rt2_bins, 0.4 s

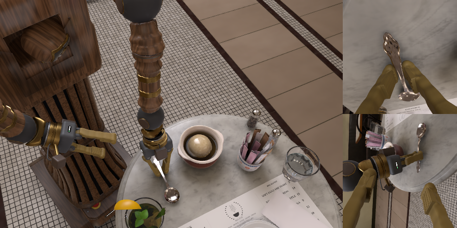R 392 -8 158, 54 70 -47, -29 -37 -88, 71. L 493 102 16, 31 -10 -95, 30 95 0, 9. Camera 788 -149 863, -42 40 -82, 66 75 3

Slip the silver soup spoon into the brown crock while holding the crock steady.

0 128 128 128 128 128 128 74 132 135 177 133 136 105 254
